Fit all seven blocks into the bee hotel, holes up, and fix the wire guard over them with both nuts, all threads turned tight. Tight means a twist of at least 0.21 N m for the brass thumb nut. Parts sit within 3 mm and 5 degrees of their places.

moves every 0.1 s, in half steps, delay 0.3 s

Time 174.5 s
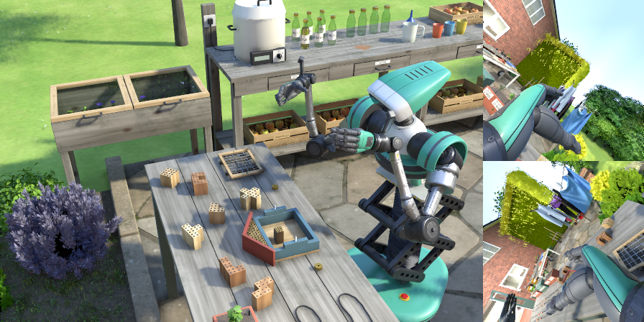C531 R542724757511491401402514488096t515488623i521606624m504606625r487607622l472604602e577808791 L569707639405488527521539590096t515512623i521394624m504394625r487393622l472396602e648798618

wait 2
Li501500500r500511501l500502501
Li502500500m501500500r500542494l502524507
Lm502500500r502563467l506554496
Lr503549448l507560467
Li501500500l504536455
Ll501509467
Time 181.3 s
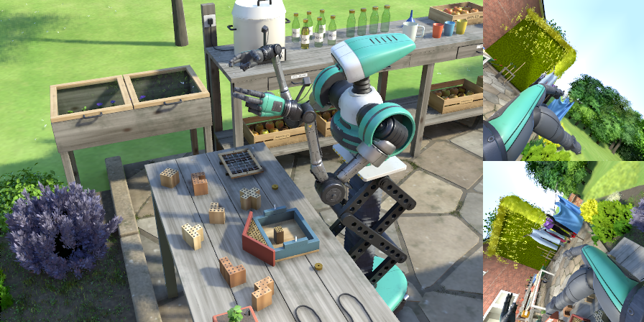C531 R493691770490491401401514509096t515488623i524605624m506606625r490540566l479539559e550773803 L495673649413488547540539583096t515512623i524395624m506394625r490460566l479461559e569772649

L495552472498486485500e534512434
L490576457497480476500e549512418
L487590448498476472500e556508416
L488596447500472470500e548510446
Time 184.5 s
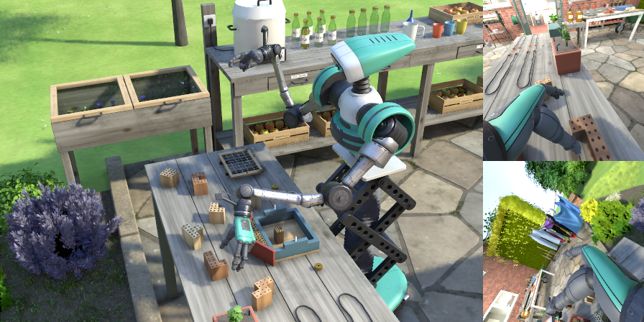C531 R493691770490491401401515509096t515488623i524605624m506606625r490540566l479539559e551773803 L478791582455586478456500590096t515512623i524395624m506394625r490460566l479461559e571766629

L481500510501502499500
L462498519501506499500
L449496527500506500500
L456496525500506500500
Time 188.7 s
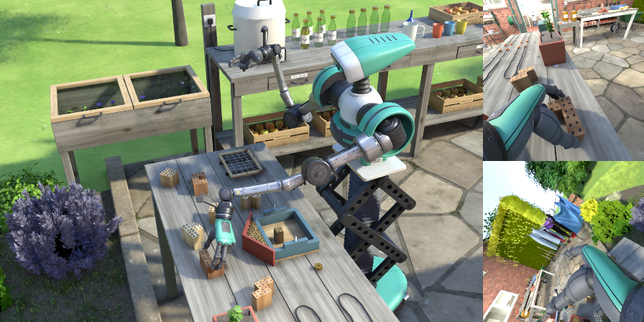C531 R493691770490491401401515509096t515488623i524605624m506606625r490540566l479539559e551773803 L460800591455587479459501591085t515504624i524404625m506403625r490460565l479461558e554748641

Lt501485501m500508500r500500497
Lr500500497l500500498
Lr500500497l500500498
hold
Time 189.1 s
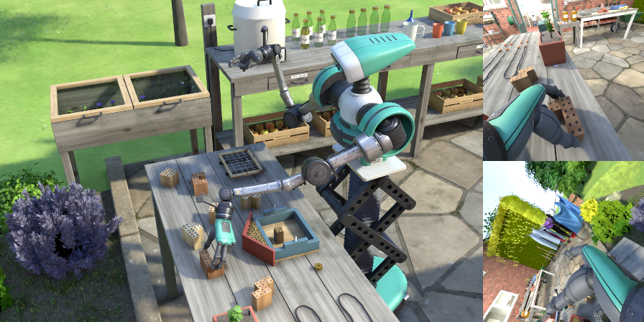C531 R493691770490491401401515509096t515488623i524605624m506606625r490540566l479539559e551773803 L460800591455587479459501591084t514504625i524404625m506404625r491460561l480461555e554748641

L500494500
L500484500r499499498l500499499
L507472504500506500500
L518464510500514500500
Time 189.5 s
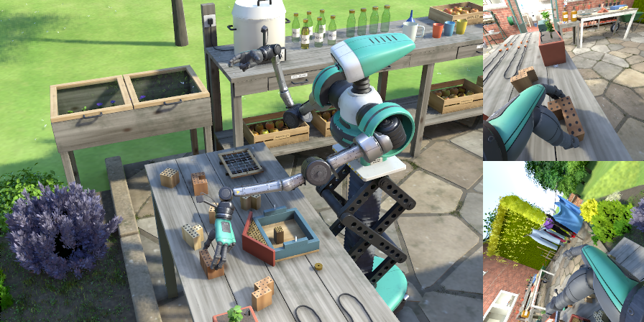C531 R493691770490491401401515509096t515488623i524605624m506606625r490540566l479539559e551773803 L460800591455587479459501591084t514504624i524405625m506404625r491461558l479461553e555748641

L528460514501520501500r500498499l500499499
L537456519500528503500e562572456
L544456526499536501500e572564449
L550458531500540500500e575554451
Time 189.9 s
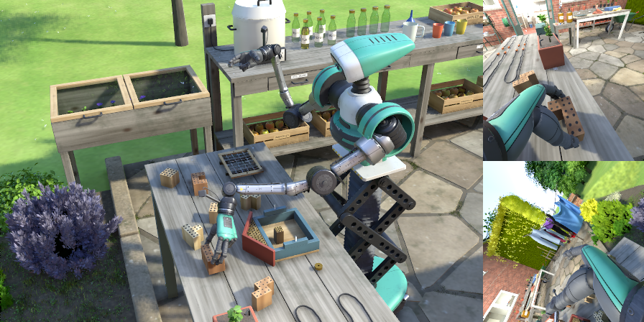C531 R493691770490491401401515509096t515488623i524605624m506606625r490540566l479539559e551773803 L463793593453587483466500594084t515504624i524405625m506404625r490459557l479460552e562759636

L550458531500542500500r500499499l500499500
L550460531500542500500
L550462531500542500500
L550468531501542501500
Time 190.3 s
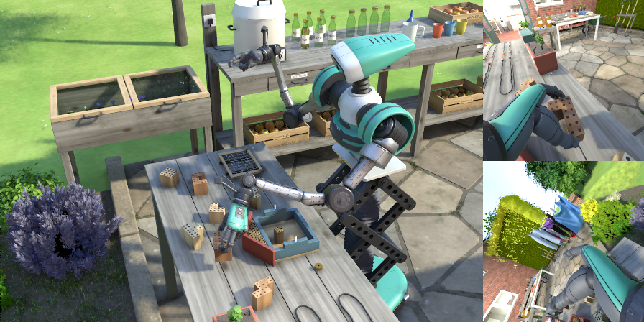C531 R493691770490491401401515509096t515488623i524605624m506606625r490540566l479539559e550773803 L473785599450586496493501600084t515504624i524405625m506404625r490458556l478459551e577771627

L550474531503542500500
L550482531503542500500
L549486530501542501500
L550490528501542501500e563502468
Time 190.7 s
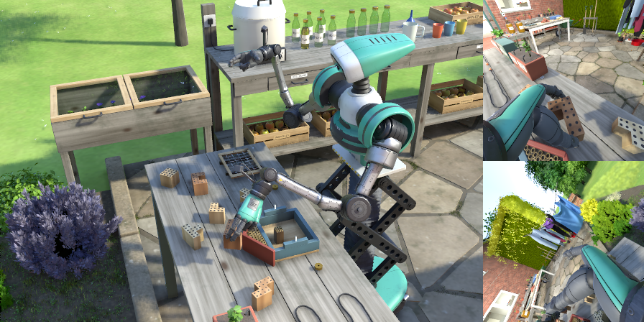C531 R493691770490491401401515509096t515488623i524605624m506606625r490540566l479539559e550773803 L484778607451587511523501597084t515504624i524405625m506404625r490457556l478458551e590776620

L550492528500542500500
L549492530500540500500
L549492530501540501500
L549494530501542501500
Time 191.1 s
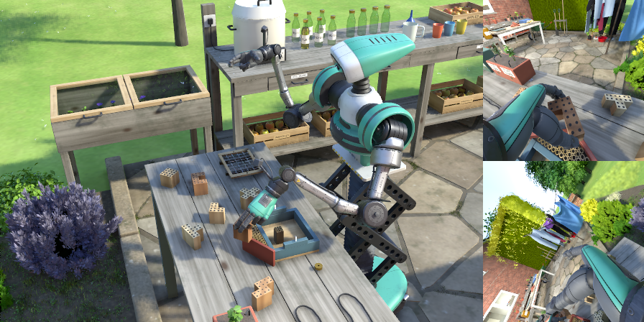C531 R493691770490491401401515509096t515488623i524605624m506606625r490540566l479539559e550773803 L494776614457587525551501586084t515504624i524405625m506404625r490457556l478458551e603777614

L549494530500542500500
L549494530501540499500
L547494531503540500500
L546494530501540501500
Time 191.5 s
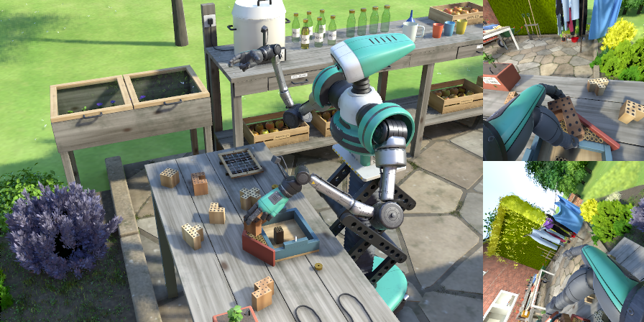C531 R493691770490491401401515509096t515488623i524605624m506606625r490540566l479539559e550773803 L505775621466587537574501567084t515504624i524405625m506404625r490457556l478458551e615775610

L544494528500540500500
L537496522500530500500
L524498516501520501500
L512500508
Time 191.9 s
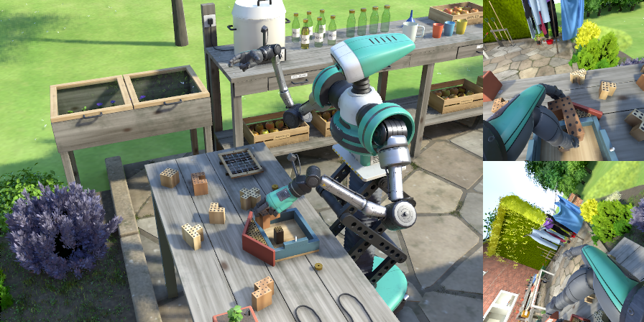C531 R493691770490491401401515509096t515488623i524605624m506606625r490540566l479539559e550773803 L515775628478587545590500543084t515504624i524405625m506404625r490457556l478458551e623773607

L503500503501504499500
hold
hold
L501510499499500501500
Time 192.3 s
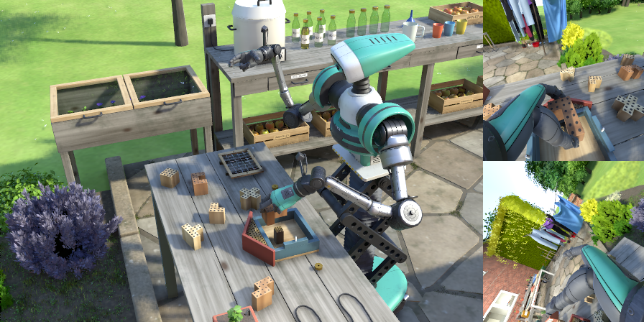C531 R493691770490491401401515509096t515488623i524605624m506606625r490540566l479539559e550773803 L519775630483586547594500534084t515504624i524405625m506404625r490457556l478458551e626772607

L505522497
L505530497499500501500t502485502i500509501m499507500
L504530496497500503500
L501524499
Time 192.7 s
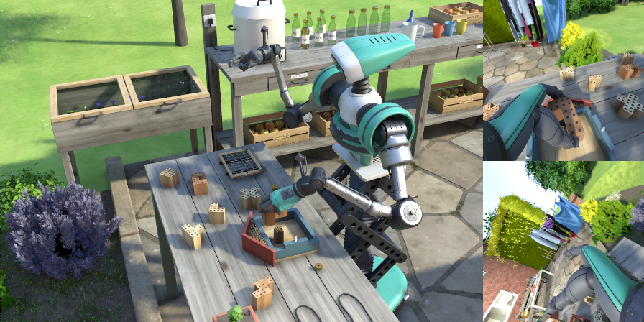C531 R493691770490491401401515509096t515488623i524605624m506606625r490540566l479539559e550773803 L519777630483587547594501534084t515504624i524405625m506404625r490457556l478458551e627773608

L503516500
L500512500
L500514500
L503514500
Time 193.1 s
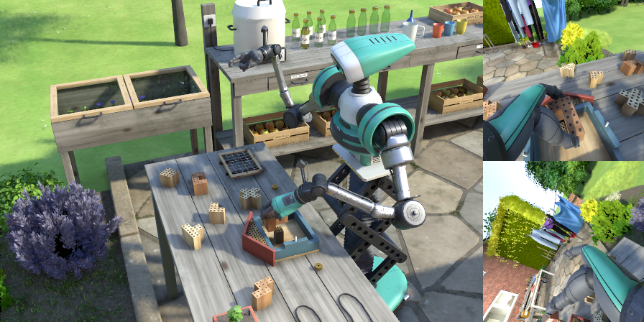C531 R493691770490491401401515509096t515488623i524605624m506606625r490540566l479539559e550773803 L519782629482587546594502534084t515504624i524405625m505404625r490457556l478458551e630774609

L503514500
L504512498
L504510498t500485501m500507500
L504510498
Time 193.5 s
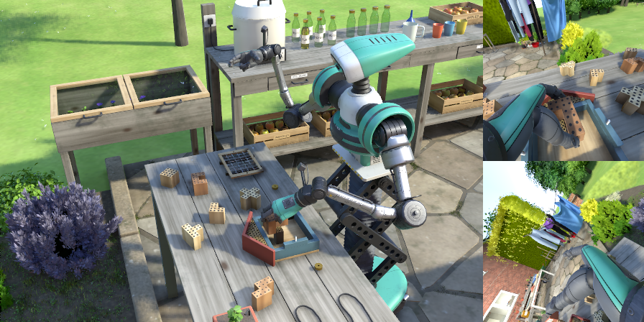C531 R493691770490491401401515509096t515488623i524605624m506606625r490540566l479539559e550773803 L520785629482587546594502534084t516504624i524405625m505404625r490457556l478458551e631775610

L503512500
L500516500
L500518500
L501522499
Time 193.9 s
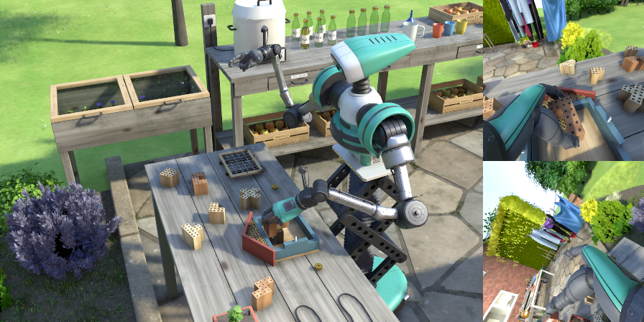C531 R493691770490491401401515509096t515488623i524605624m506606625r490540566l479539559e550773803 L520788629482587546594502534084t515504624i524405625m506404625r490457556l478458551e633775611

L501526499499500499500
L500530500
L501530499
L501520499
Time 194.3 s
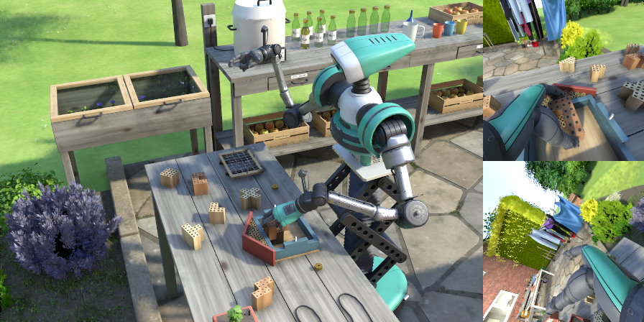C531 R493691770490491401401515509096t515488623i524605624m506606625r490540566l479539559e550773803 L520792629482587546594502533084t515504624i524405625m506404625r490457556l478458551e634776612

L501508499
L501502499
hold
hold
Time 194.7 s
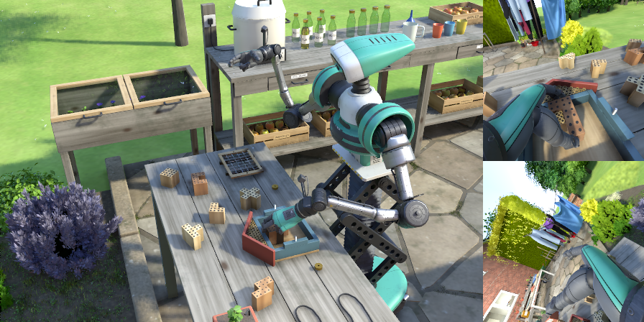C531 R493691770490491401401515509096t515488623i524605624m506606625r490540566l479539559e550773803 L520797629482587546594502533084t515504624i524405625m506404625r490457556l478458551e634777613

hold
Lt499492501i500505501m500504500
Lt499500500i500501500m500501500
Lt500501500i500499500m500499500
Lt500501500i500498500m500498500
Lt500502500i500498500m500498500
Lt500502500i500497500m500497500
Lt500506499i499492499m500492500r500500503l501502502
Lr500501504l500501503
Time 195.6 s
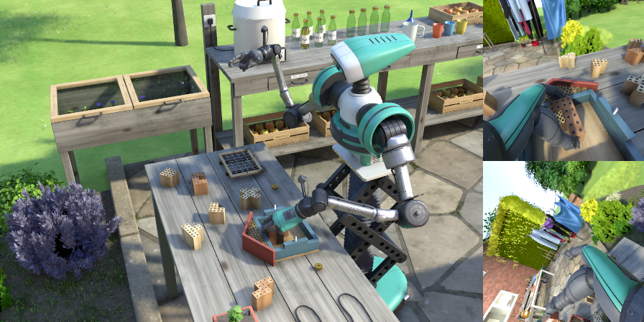C531 R493691770490491401401515509096t515488623i524605624m506606625r490540566l479539559e550773803 L520797629482587546594502533088t515506624i525402625m506402625r490457556l478458551e634777613

Lm500496500r500502507l500502506
Ll500500504
Lr500500503
Lr500500502l501500502
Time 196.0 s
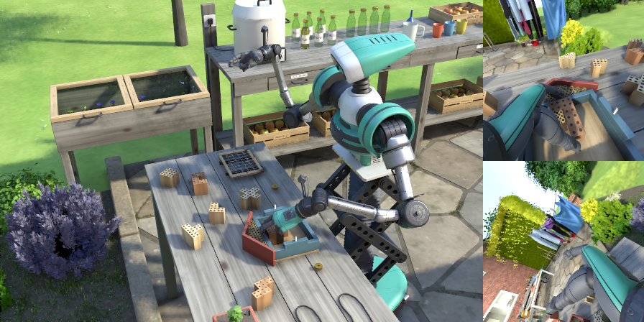C531 R493691770490491401401515509096t515488623i524605624m506606625r490540566l479539559e550773803 L520797629482587546594502533096t515512623i524394624m506395625r490458559l478460554e634777613

Lr500500502
hold
Lr500500502l500501501
hold
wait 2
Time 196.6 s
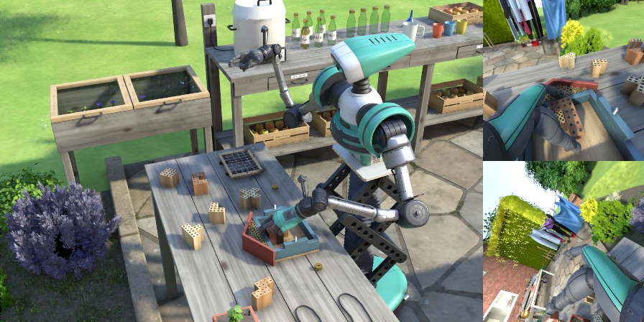C531 R493691770490491401401515509096t515488623i524605624m506606625r490540566l479539559e550773803 L520797629482587546594502533096t515512623i524394624m506394626r490459566l479461559e634777613

L500500500
hold
L500496500
L500488500
L500476500
L500464500
L500466500
L500480500
hold
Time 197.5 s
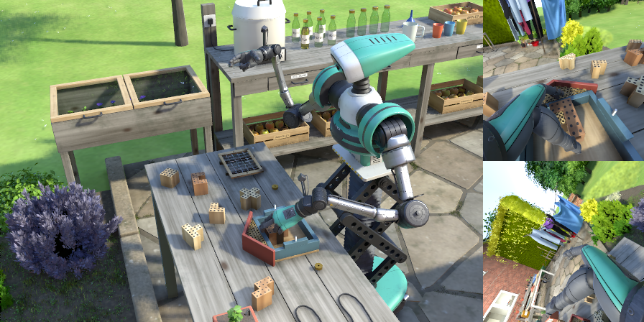C531 R493691770490491401401515509096t515488623i524605624m506606625r490540566l479539559e550773803 L520794629482587546594502533096t515512623i524394624m506394626r490459566l479461559e633776612

hold
hold
L492496503500496500500t500490501i500505501m500505499
L484492510500490500500i500511501m500511500
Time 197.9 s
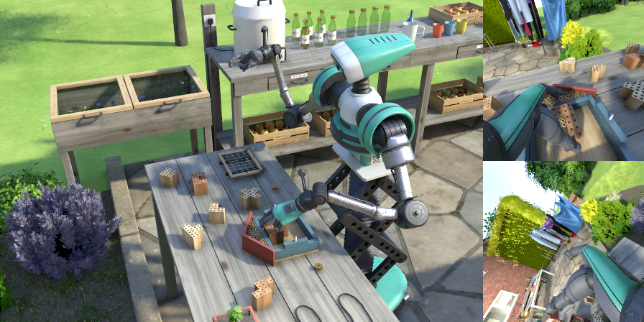C531 R493691770490491401401515509096t515488623i524605624m506606625r490540566l479539559e550773803 L520790629482587546594502533096t515512623i524394624m506394626r490459566l479461559e633775611

L466492523501482499500t500492501i500512501m500512500
L450494536501472499500t500494500i500505500m500506500
L437496541500466500500t500497500i500499500m500501500
L435498544500464500500t500489501i500503500m500503500r500500499
L435498544500462500500t500499500i500502500m500502500r500501500
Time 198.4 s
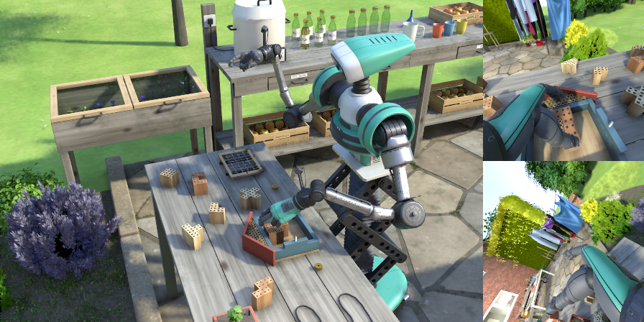C531 R493691770490491401401514509096t515488623i524605624m506606625r490540566l479539559e550773803 L515789632478587544591501542081t515502624i524406626m506406625r490459566l479461559e626779614

L435498544500462500500t500495500m500503500r500500499
L435498544500462500500t500503500m500500501r499500500
L435500544499464499500m500499500
L435500544499464499500m500499500
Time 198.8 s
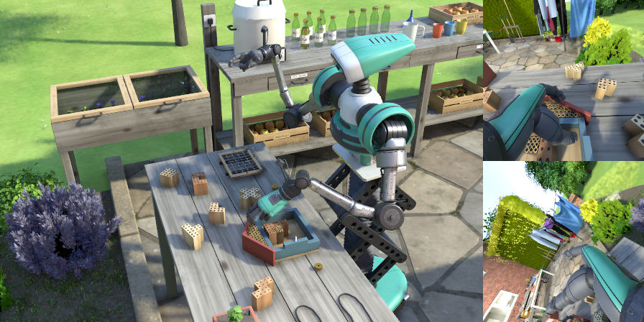C531 R493691770490491401401515509096t515488623i524605624m506606625r490540566l479539559e550773803 L501788640467587537576501565072t515496625i524408626m506408625r490460566l479461559e610785624

L435500544500464500500e419488546
L436500545500462500500e418474529
L436500542500462500500e415460521
L435500544500462500500e412452527
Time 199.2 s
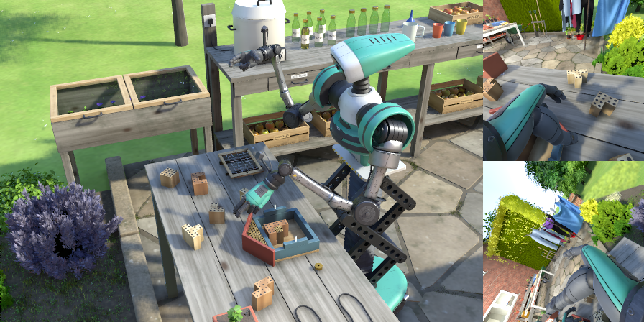C531 R493691770490491401401515509096t515488623i524605624m506606625r490540566l479539559e550773803 L487789648459587528556500583075t515498625i524408626m506408625r490460566l478461559e593785636

L435500541500462500500e415452542
L437500541500464500500e422454562
L442500539500468500500e430448564
L458498530500476500500e449452543
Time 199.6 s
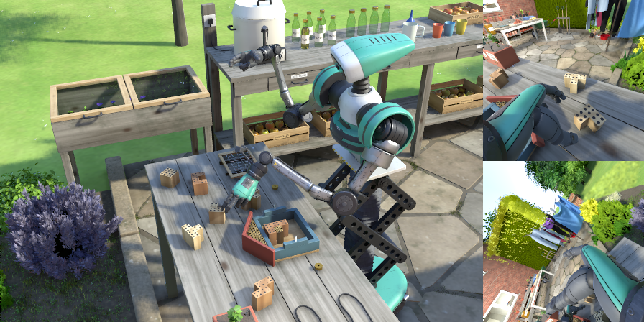C531 R493691770490491401401515509096t515488623i524605624m506606625r490540566l479539559e550773803 L473789657453587515531500595075t515498625i524408626m506408625r490460566l478461559e575776643

L475498516500486500500e467466522
L490500505500494500500e485486508
hold
hold
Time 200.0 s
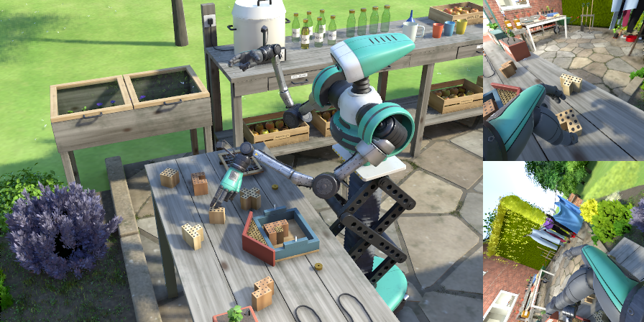C531 R493691770490491401401515509096t515488623i524605624m506606625r490540566l479539559e551773803 L462789663451587505511500599075t515498625i524408626m506408625r490460566l478461559e564767652

hold
L504514496501498501500e502502489
L507528493501496501500e504502480
L507542493e503500479
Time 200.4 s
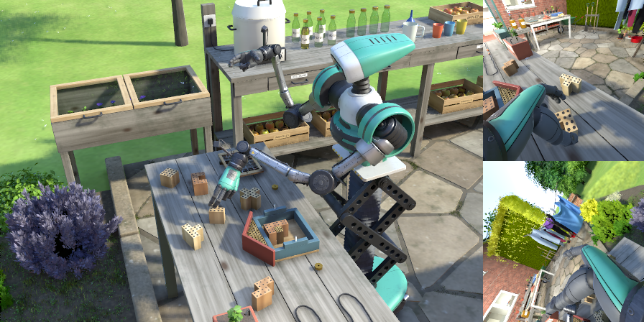C531 R493691770490491401401515509096t515488623i524605624m506606625r490540566l479539559e550773803 L461789664450587504509500600075t515498625i524408626m506408625r490460566l478461559e563767652

L504546498e503498484
L501540499e502500491
L500526500
L501514499
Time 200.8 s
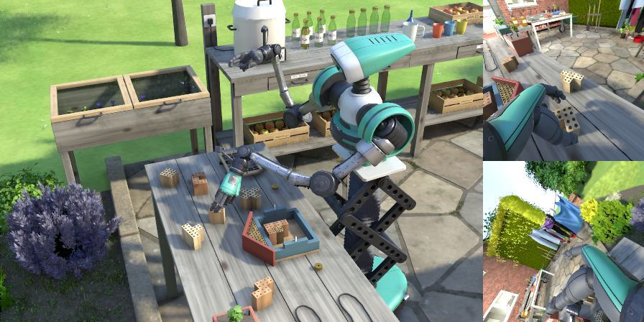C531 R493691770490491401401515509096t515488623i524605624m506606625r490540566l479539559e550773803 L462796663450586504507500600075t515498625i524408626m506408625r490460566l478461559e564767649

hold
hold
hold
Lt500497500i500504500m500505500
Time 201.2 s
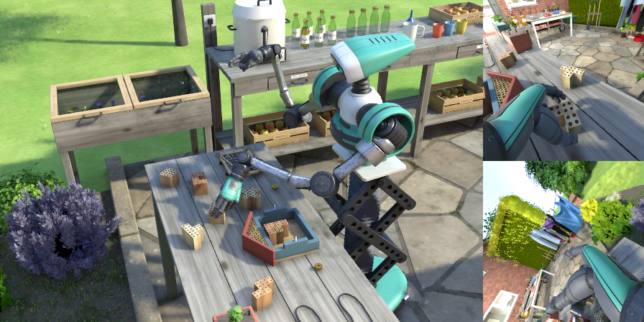C531 R493691770490491401401515509096t515488623i524605624m506606625r490540566l479539559e550773803 L462800663450586504507500600075t515498625i524408626m506408625r490460566l478461559e564767648

hold
Li500504500m500505500
Lt500497500i500504500m500505500
Li500504500m500505500
Lt500497500i500504500m500505500
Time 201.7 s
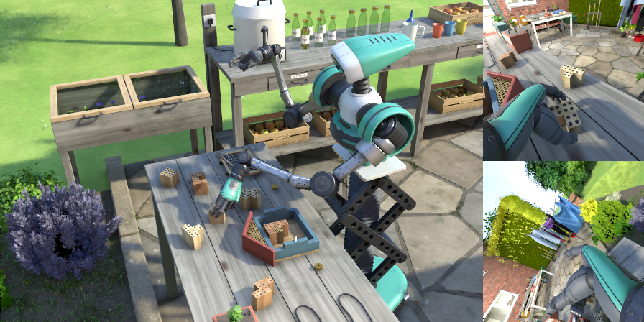C531 R493691770490491401401515509096t515488623i524605624m506606625r490540566l479539559e550773803 L462800663450586504508500600068t515495625i524412626m506413625r490460566l478461559e564767648

Lt500497500i500504500m500505500
Li500504500m500505500
Lt500497500i500505500m500502500
Lt500502500i500505500m500500499
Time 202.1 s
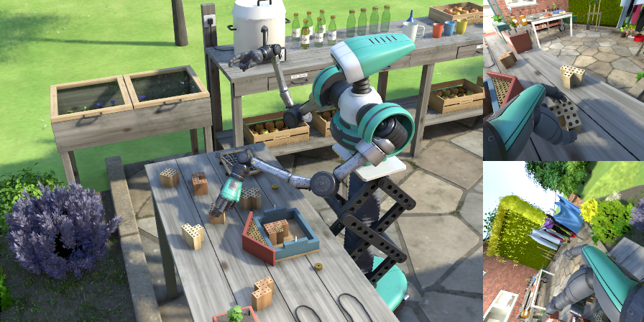C531 R493691770490491401401515509096t515488623i524605624m506606625r490540566l479539559e550773803 L462800663450586504508500600059t515492625i524417626m506419626r490460566l478461559e564767648

Li500505500m500499500
Lt500495500i500502500m500503500
Lt500487499i500502499m500506499r500500497l501499498
Lt501483499i499505499m500508498
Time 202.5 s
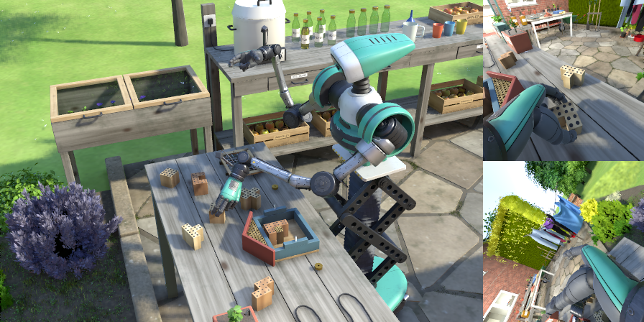C531 R493691770490491401401515509096t515488623i524605624m506606625r490540566l479539559e550773803 L462800663450586504508500600058t515494625i524422626m506420625r490460566l478461559e564767648

Lr500500497l501499497
Lt501485498i499509499m500509498r500500497
Ll500500498
Li500508499r500500497l500500498
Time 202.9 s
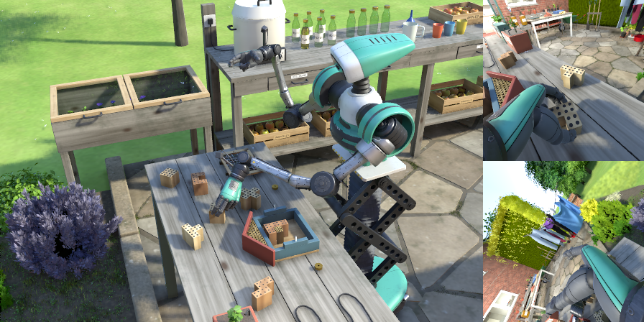C531 R493691770490491401401515509096t515488623i524605624m506606625r490540566l479539559e550773803 L462800663450586504508500600054t515491625i523421625m506421625r490460563l479460556e564767648

hold
L501492501t501484499r500499497l500499498
L503482500
L511468494500508500500r500499498l500499498
L526454486500518500500
L540446479500528500500r500499498l500499498
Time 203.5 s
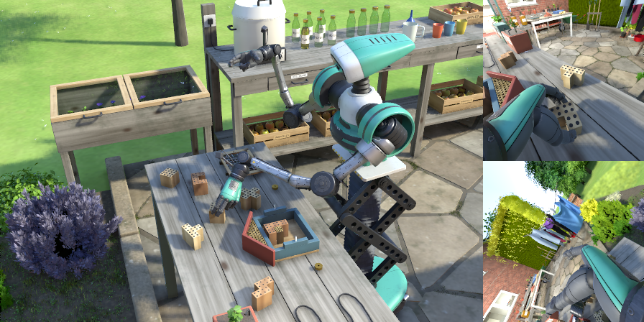C531 R493691770490491401401515509096t515488623i524605624m506606625r490540566l479539559e550773803 L462799663450586504508500600054t515491624i524422625m506422625r490459559l478459553e564767648

L551448473500536500500
L558452471500540500500
L558452471500542500500e557504414
L558456471500542500500e559496418
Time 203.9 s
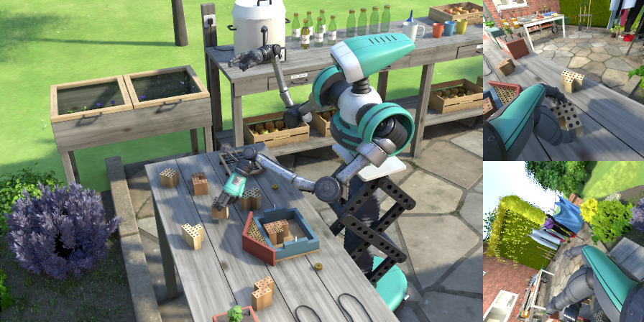C531 R493691770490491401401515509096t515488623i524605624m506606625r490540566l479539559e550773803 L468790660451586511522500598054t515491624i524422625m506422625r490458556l478458551e571770636

L558462471500542500500e562492424
L558468471503542500500
L558476471503542500500
L558482471500540500500
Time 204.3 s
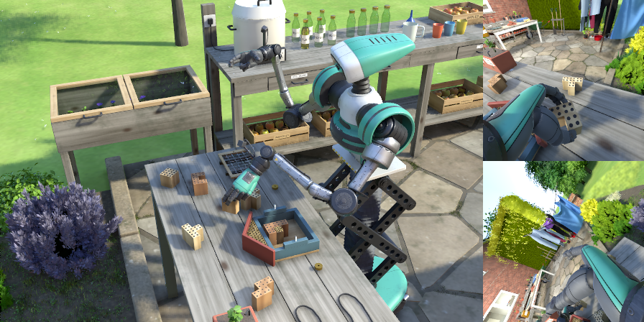C531 R493691770490491401401515509096t515488623i524605624m506606625r490540566l479539559e550773803 L481781655456587525550500587054t515491624i524422625m506422625r490458556l478458551e583770620

L556486472500540500500
L556488472501540501500
L555488471501540501500
L555488471500540500500
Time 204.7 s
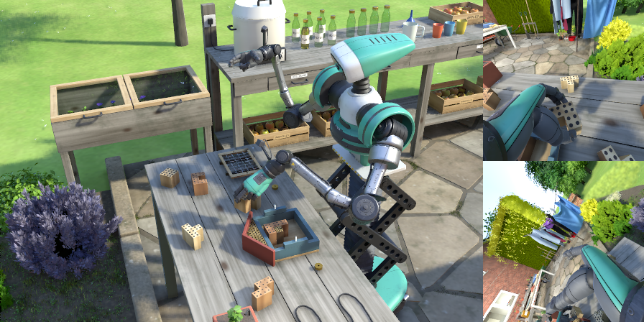C531 R493691770490491401401515509096t515488623i524605624m506606625r490540566l479539559e550773803 L493776650466587536573500568054t515491624i524422625m506422625r490458556l478458551e598767607

L555488471500540500500
L545500476500532500500
L530522484501522501500
L515534492503512500500
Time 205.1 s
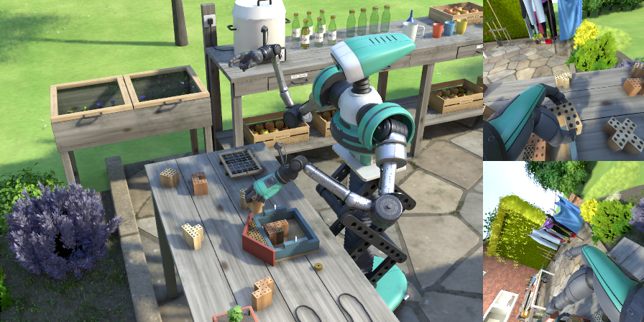C531 R493691770490491401401515509096t515488623i524605624m506606625r490540566l479539559e550773803 L505774644478587545590500544054t515491624i524422625m506422625r490458556l478458551e613759597

L505534497501504499500
L501522499
hold
hold
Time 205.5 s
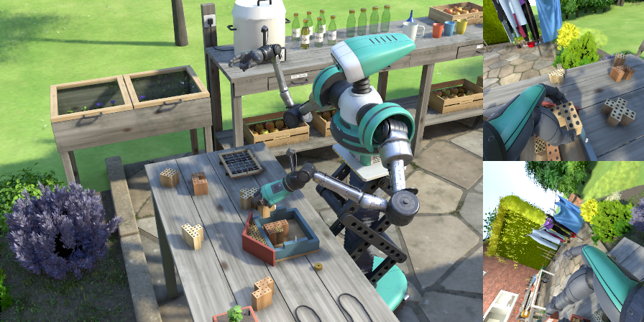C531 R493691770490491401401515509096t515488623i524605624m506606625r490540566l479539559e550773803 L511779642485586548595500531054t515491624i524422625m506422625r490458556l478458551e620756595

hold
L499500501499500499500
L497504500499498499500
L497504500499498499500
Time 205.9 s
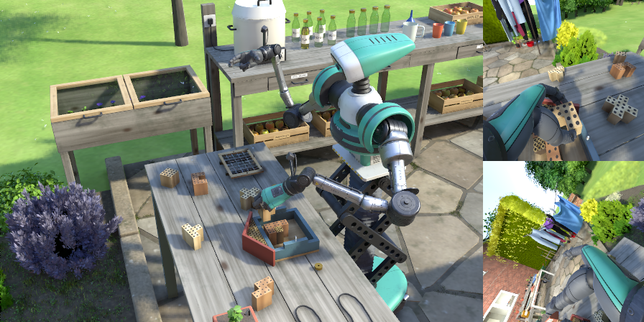C531 R493691770490491401401515509096t515488623i524605624m506606625r490540566l479539559e550773803 L511781642485586548595500531054t515491624i524422625m506422625r490458556l478458551e620757595

L500506500
L500508500
L500512500
L500514500
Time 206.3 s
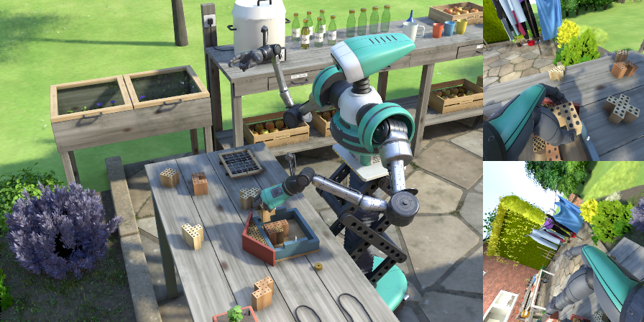C531 R493691770490491401401515509096t515488623i524605624m506606625r490540566l479539559e550773803 L511782642485587547595499532054t515491624i524422625m506422625r490458556l478458551e619757595

L501514499
hold
hold
hold
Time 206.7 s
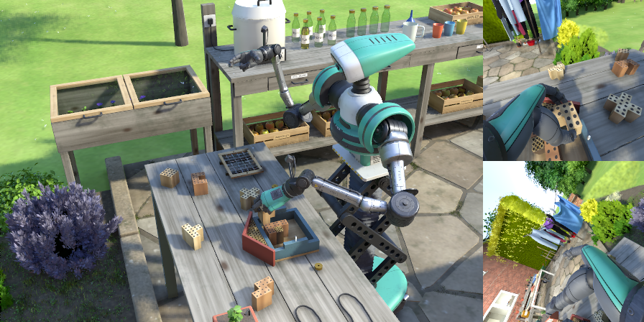C531 R493691770490491401401515509096t515488623i524605624m506606625r490540566l479539559e550773803 L511785642485587547595499532054t515491624i524422625m506422625r490458556l478458551e620758596

hold
L500504500
L501508499t502484499i499507499r500499500
L501512499
L501512499
L501514501
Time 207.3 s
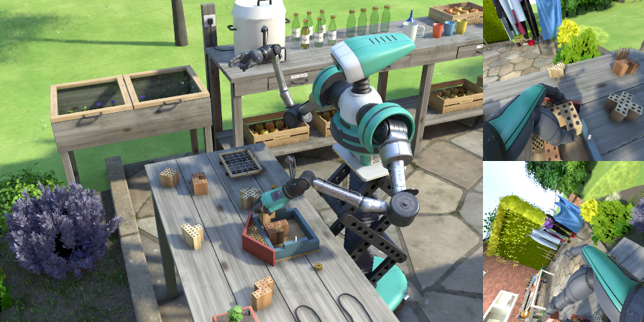C531 R493691770490491401401515509096t515488623i524605624m506606625r490540566l479539559e550773803 L511786642485587547595499532054t515491624i524422625m506422625r490458556l478458551e620758596

L501516501
L500522500
L500528500
L500530500
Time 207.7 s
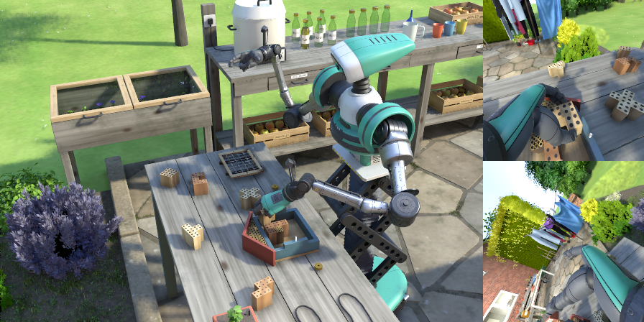C531 R493691770490491401401515509096t515488623i524605624m506606625r490540566l479539559e550773803 L511789642485587547595499532054t516491624i524422625m506422625r490457556l478458551e621759596

L500526500e501502501
L500518500
hold
L500502500
